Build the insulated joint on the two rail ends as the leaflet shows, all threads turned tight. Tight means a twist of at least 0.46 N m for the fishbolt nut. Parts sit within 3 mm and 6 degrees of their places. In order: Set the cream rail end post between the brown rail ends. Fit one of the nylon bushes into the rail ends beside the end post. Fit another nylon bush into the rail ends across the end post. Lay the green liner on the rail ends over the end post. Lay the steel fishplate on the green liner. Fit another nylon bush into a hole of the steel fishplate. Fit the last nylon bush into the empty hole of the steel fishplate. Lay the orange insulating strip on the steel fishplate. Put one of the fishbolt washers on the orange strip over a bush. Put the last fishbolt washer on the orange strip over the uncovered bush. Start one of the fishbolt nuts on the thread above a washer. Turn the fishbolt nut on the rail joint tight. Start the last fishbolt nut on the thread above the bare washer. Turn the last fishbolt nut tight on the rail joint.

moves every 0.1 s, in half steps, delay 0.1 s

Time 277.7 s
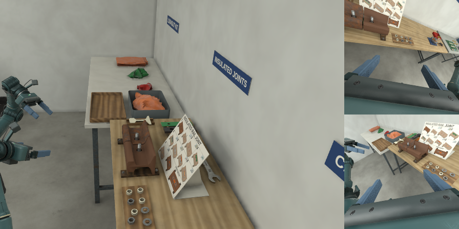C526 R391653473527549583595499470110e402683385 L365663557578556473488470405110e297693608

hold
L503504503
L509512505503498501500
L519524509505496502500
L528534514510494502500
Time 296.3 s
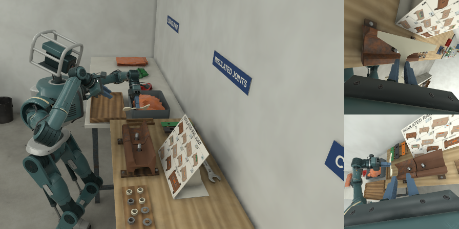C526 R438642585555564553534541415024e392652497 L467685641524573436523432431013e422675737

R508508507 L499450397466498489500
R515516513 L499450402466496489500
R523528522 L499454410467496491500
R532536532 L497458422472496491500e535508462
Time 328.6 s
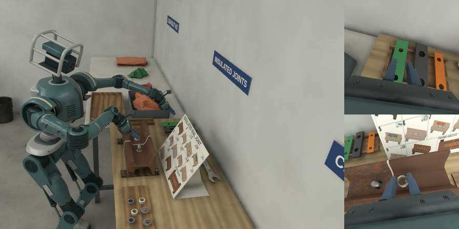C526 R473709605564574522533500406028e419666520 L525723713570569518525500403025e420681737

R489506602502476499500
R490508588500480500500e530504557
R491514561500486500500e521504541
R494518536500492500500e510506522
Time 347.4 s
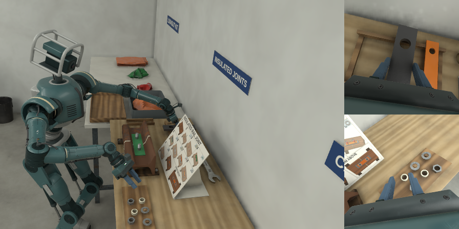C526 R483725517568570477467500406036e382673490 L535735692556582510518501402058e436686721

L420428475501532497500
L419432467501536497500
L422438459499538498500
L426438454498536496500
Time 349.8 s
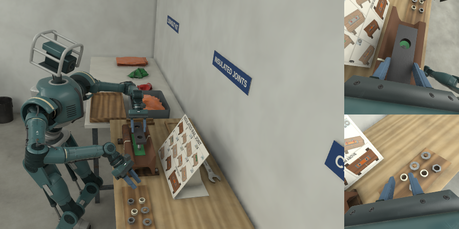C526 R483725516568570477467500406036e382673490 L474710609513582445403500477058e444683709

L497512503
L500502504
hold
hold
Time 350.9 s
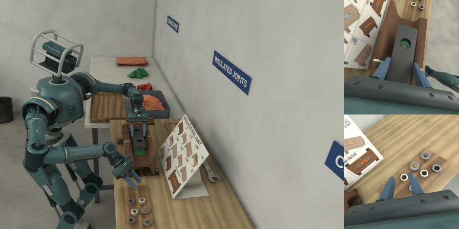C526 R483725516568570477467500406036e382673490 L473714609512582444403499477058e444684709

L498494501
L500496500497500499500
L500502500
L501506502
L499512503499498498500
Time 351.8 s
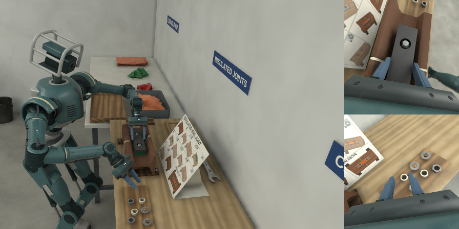C526 R483725517568570477467500406036e382673490 L474721609513582444403500476058e442688710

L498500501
L498496501
hold
hold
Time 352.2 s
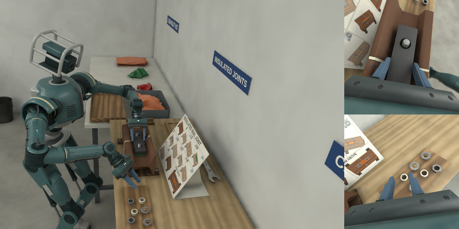C526 R483725517568570477467500406036e382673490 L474723609513582444403500476058e442688710

hold
L496492502497502499500
hold
hold
L500498500500500500510
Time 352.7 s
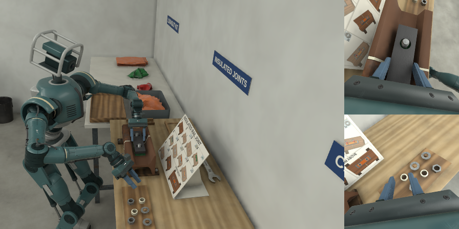C526 R483725517568570477467500406036e382673490 L474723609513581444403500477058e442689710

L500498500500500500503
hold
hold
hold
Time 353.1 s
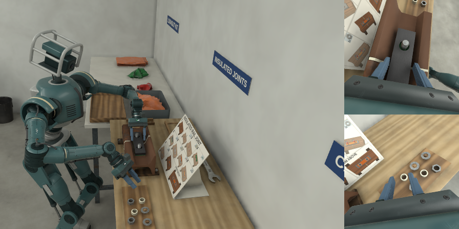C526 R482725517568570477467500406036e382673490 L474722609513581443403500477061e442688710

hold
hold
hold
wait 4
L500502500
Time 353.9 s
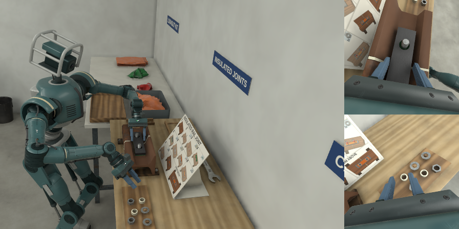C526 R482725517568570477467500406036e382673490 L474723609513581444403500477061e442689710

hold
hold
hold
R509508496500502500505 L500482500
R521518493501502502500 L503464501
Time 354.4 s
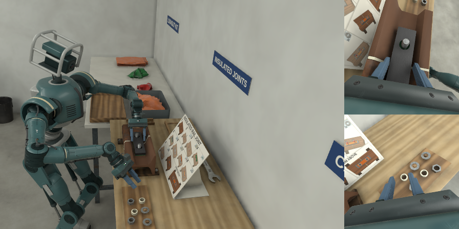C526 R483725516568570477467500406036e383673490 L473723609513582444403500477061e442688710

R533532489502500504500 L510444507500496500500
R536540488502498504500 L520434515499490498500
R528538489502500504500 L541446532498480496500
R517526494 L562466549497470497500
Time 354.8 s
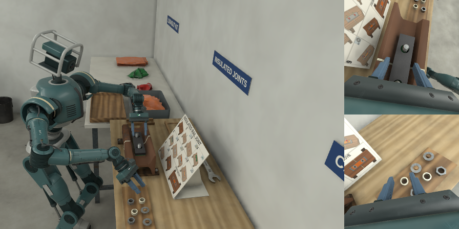C526 R489732514566572477467501406041e388676493 L477710612517581444404501472061e443683711

R508516498 L578484565497462497500
L585496575496458495500
R500502500 L585504580495456494500
L583510581495458494500
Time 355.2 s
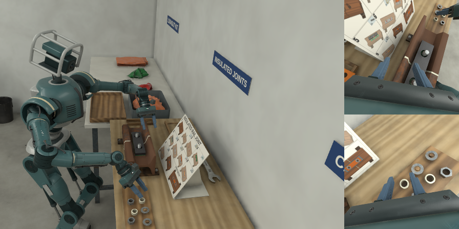C526 R491735513566572477466501406041e389677494 L494707626535579449416502446061e438682719

L580516584496458495500e481494526
L577522586496458495500
L571524588498458495500
L568526592498458495500
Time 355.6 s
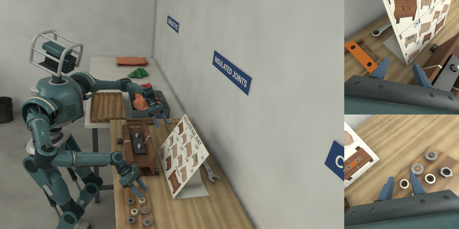C526 R491735514566572477466501406041e389677494 L511711645552575460437503422061e434682724

L567524595495460494500
L564526596496460495500
L558526599496460495500
L556524598496460495500
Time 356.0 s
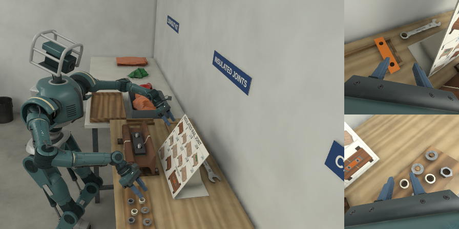C526 R491735514566572477466501406041e389677494 L525717666565572476464502407061e431684727

L551524598498460495500
L543522590498464495500
L532518569498472496500
L521510545498482496500
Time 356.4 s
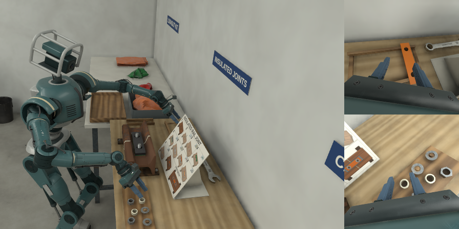C526 R491735514566572477466501406041e389677494 L535722686571570494491500400061e431686727

L509504520499492498500
hold
L500500500
hold
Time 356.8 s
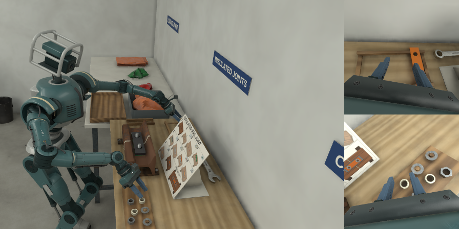C526 R491735514566572477466501406041e389677494 L537723691572569497496500400061e431686727

hold
R498508501
R498516501498500501500
R498526501
R498534501
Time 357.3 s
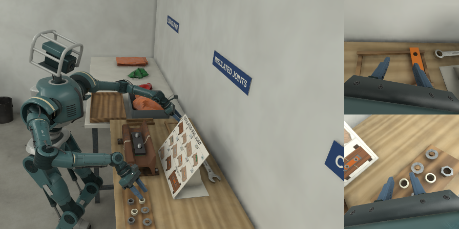C526 R491738514565572477466500406041e390678494 L537723690572569497496500400061e431686727

R500534500
R500528500e506504504
R500518500e506502504
R500510500
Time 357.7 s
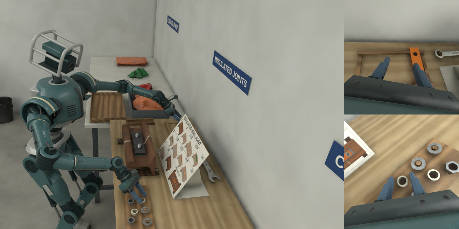C526 R491744514565572476466500406041e391680495 L537723690572569497496500400061e431686727

hold
R500502500
R500500500500500500476
hold
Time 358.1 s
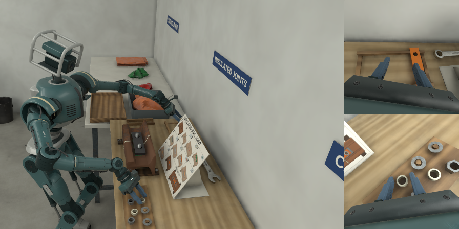C526 R490745514565572477466500406037e391680495 L537723690572569497496500400061e431686727

hold
hold
hold
hold
R500490500
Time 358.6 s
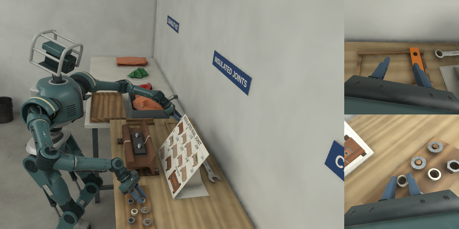C526 R490745514565572477466500406028e391680495 L537723690572569497496500400061e431686727

R501476502
R500456513500496500500
R497442528500494500500
R495434551500490500500
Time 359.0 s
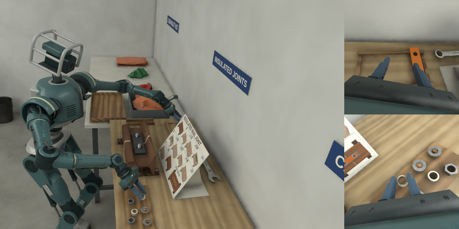C526 R490737517566572478469500405028e390677494 L537723690572569497496500400061e431686727

R493430571498484501500e510472502
R493430585498482501500e512468503
R491434590501480502500e519470509
R489440595501480502500 Le501494502
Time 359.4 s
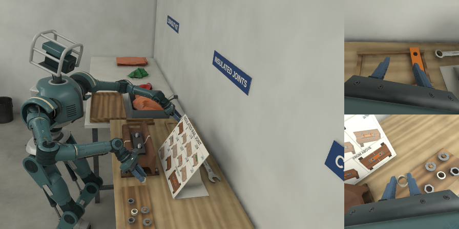C526 R488722534568572487481499402028e393671495 L537723690572569497496500400061e431686727

R488446598500478500500
R486458603500478500500
R484470609500476500500
R483482611500476500500e540490530
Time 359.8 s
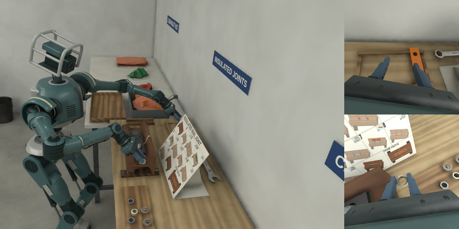C526 R485712556569572498498499400028e399668499 L537723690573569497496500400061e431685727

R481486612502476499500e542490534
R479488613502476499500e544494539
R476492612500476500500e547498545
R477498603500478500500e542498544
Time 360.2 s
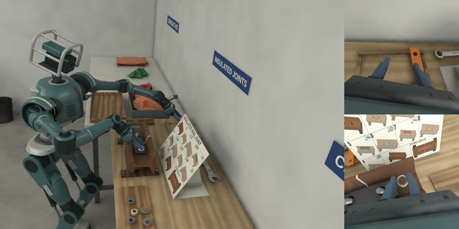C526 R481710581569572510516499401028e409666508 L537723690572569497496500400061e431685727

R480506591501480502500e535498539
R485514564501486502500e526508528 L500500500
R492518536500492500500e515512518
R496516515
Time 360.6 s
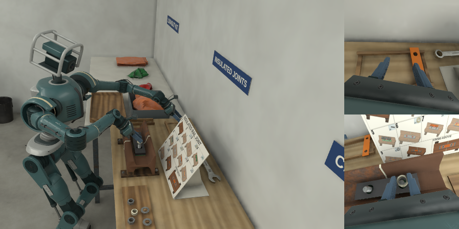C526 R477712595567572518526500404028e415667515 L537722691573569497496500400061e431685727

R497512503500498500500
hold
hold
R502500499
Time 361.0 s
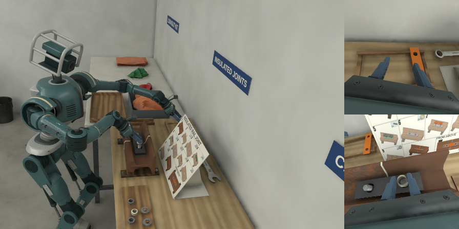C526 R477713596567572519527500404028e415668515 L537723690572569497496500400061e431685727

hold
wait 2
R500502500
R500506500
R500512500
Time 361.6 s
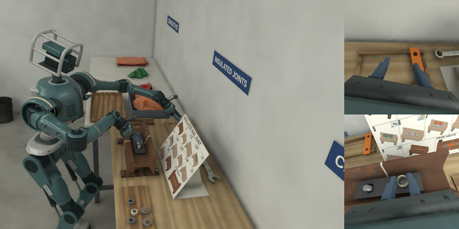C526 R477714596567572518527500404028e415668515 L537723690572569497496500400061e431685727

R500516500502500499500
R500520500
R500524500
R500526500
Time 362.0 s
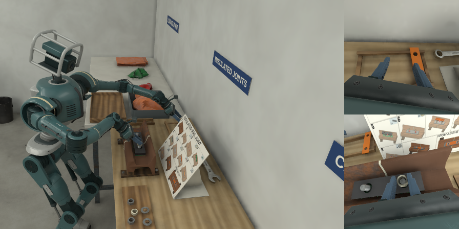C526 R477717596567572519527500404028e415671515 L537723690572569497496500400061e431685727

R500524500
R499518498
R500510500
hold
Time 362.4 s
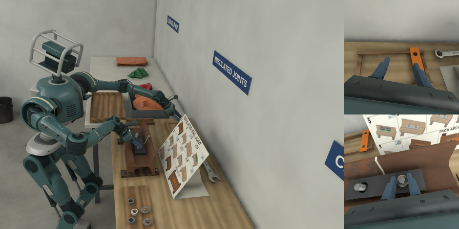C526 R477721596567571519527500404028e415674515 L536723690573569497496500400061e431685727

hold
hold
R500508500499506503500
R499508498501510502500
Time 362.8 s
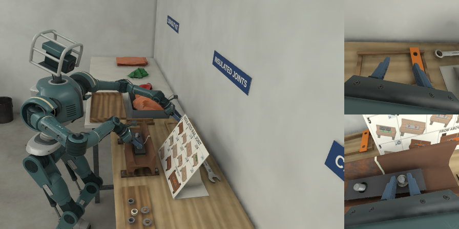C526 R477722596568572518526500403028e415674515 L536723690573569497496500400061e431685727

R499506498501518502500
R499506498501524502500e517498523
R500506500499528503500
R501504497499530503500
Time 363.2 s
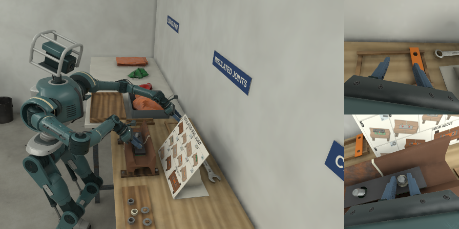C526 R477722595569572507511500401028e418674519 L536723690572569497496500400061e431686727

R499504498501530502500
R499504498500528500500
R500500500500522500500
R500498500500514500500
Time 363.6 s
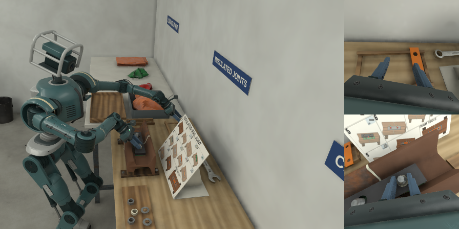C526 R477722595569572494491500400028e422675526 L537723690572569497496500400061e431686727

hold
hold
R500500500500500500510
R500500500500500500508
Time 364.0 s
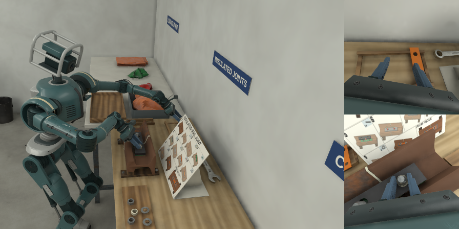C526 R477722595569572492488500401032e422675526 L537723690572569497496500400061e431686727

hold
hold
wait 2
R500484500
R500468496
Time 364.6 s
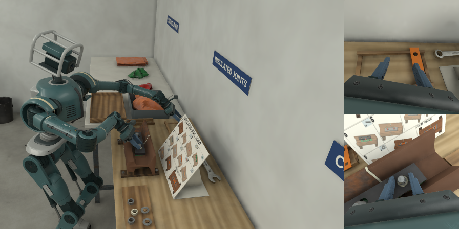C526 R477721595569572492488500401036e422675526 L537723690572569497496500400061e431686727

R501454482500502500500
R502450462500504500505
R506464431500508500500
R510484405500510500500
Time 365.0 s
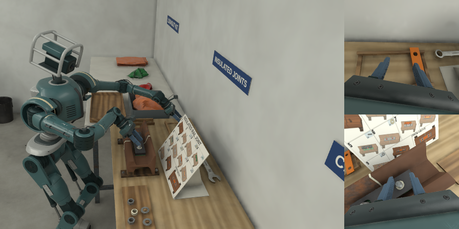C526 R478712587569572489485500401041e419670520 L537723691572569497496500400061e431686727

R508500393500510500500e450492433
R508506388500512500500
R509508390500512500500
R508510388500512500500
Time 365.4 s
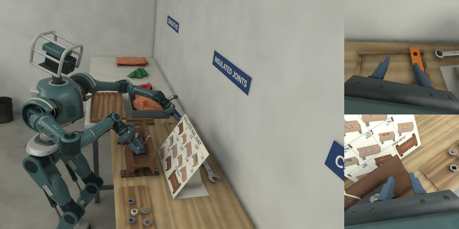C526 R480712563568572484477500403041e407670506 L537723691572569497496500400061e431686727

R508512388500512500500
R507516391500510500500e441502457
R507522391500510500500e443498462
R506528392500512500500
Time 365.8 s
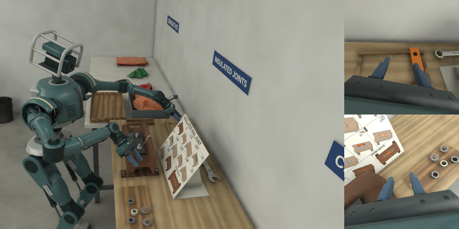C526 R482716539566572479469501405041e394671496 L537723691573569497496500400061e431685727

R505536395500512500500
R507538396500512500500
R505538396500510500500
R504538397498510501500
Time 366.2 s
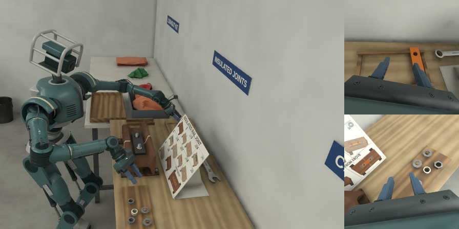C526 R483724516564572473461501408041e384674491 L537723690572569497496500400061e431685727

R503540402498510501500e479506492
R505540410500510500500e484504494
R502536433500508500500e492504497
R501530458
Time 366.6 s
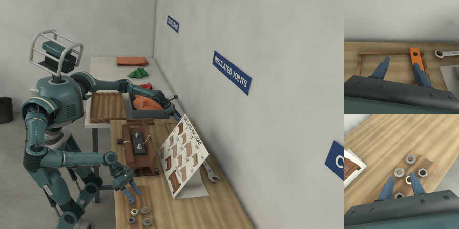C526 R484733497561572469454500411041e381675490 L537723690572569497496500400061e431685727

R502516481499502498500
R501510493
hold
hold
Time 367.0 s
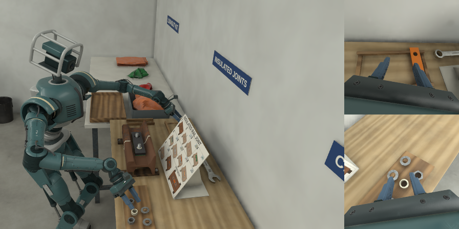C526 R484735494562572468454500411041e381676490 L537723690572569497496500400061e431685727

R499500503
hold
hold
hold
R500508500
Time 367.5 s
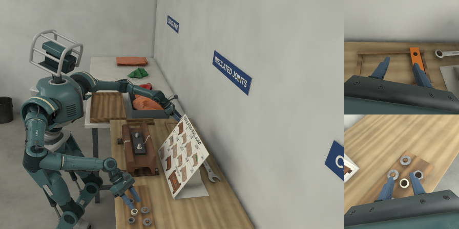C526 R484735495562572468454500411041e381676490 L537723690572569497496500400061e431685727

R500516500
R502528499
R502534499
R500532500
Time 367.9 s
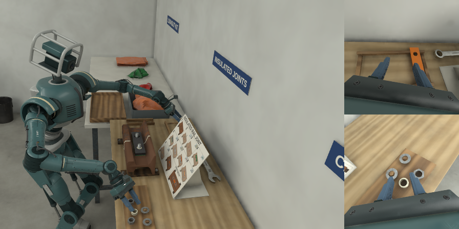C526 R484741495562572468454500411041e382678490 L537723690572569497496500400061e431685727

R500526500
R500520500
R500512500
R500504500
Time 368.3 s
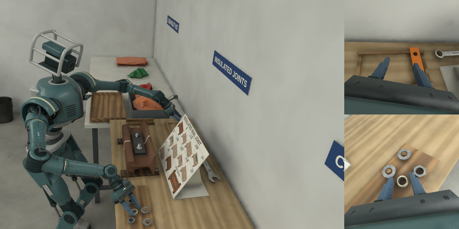C526 R484745494562572468454500411041e382680491 L537723690572569497496500400061e431685727

hold
hold
R500500500501500502476
hold
R500500500500500500500
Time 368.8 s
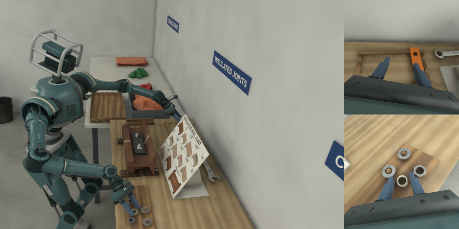C526 R484745494561572468454500411031e382680491 L537723690572569497496500400061e431685727

R500500500
hold
hold
R500490500
R501478502
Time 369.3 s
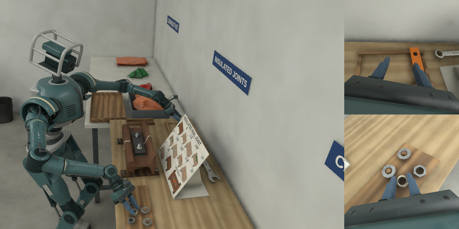C526 R484745495561572468454500411028e382680491 L537723690572569497496500400061e431685727

R501460513500498500500
R500448529500494500500
R501442555500488500500
R500444577500482500500e506476499
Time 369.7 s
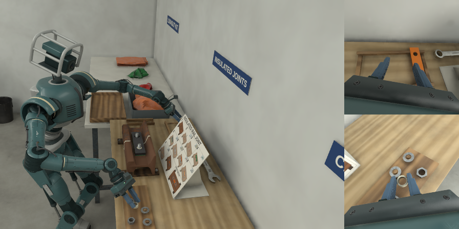C526 R484734501563572471458500409028e381676490 L537723690572569497496500400061e431685727

R500448592500480500500
R501452598500480500500
R500452601500478500500
R498452602500478500500
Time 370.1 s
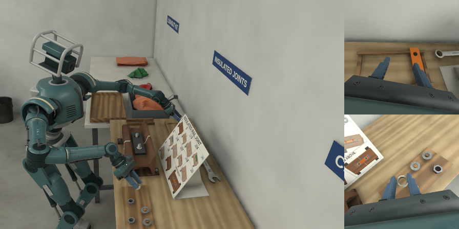C526 R484723522567572481473500404028e385673491 L537723690572569497496500400061e431686727

R496454601500478500500
R495460605501478502500e533484515
R495464605500478500500e540480521
R494470606500476500500e541482523
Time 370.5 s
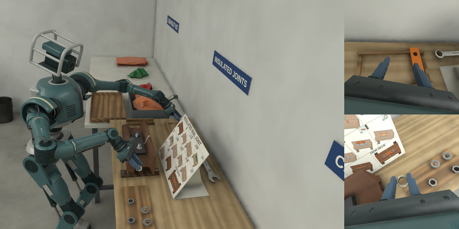C526 R483714545569572492489500401028e393669495 L537723690573569497496500400061e431685727

R490480608500476500500
R489484611500476500500
R489488611501476502500
R487490611501476502500e551494540
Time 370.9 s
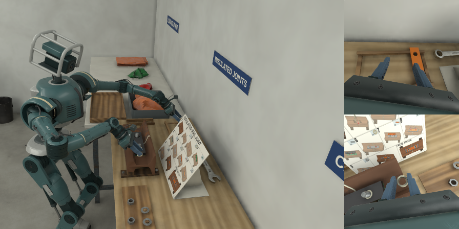C526 R481710568569573505507500400028e403668502 L537723690572569497496500400061e431685727

R485492612502476499500e549492546
R483496611502476499500e548496548
R483498611500476500500e549500555
R483498611500476500500e548502557
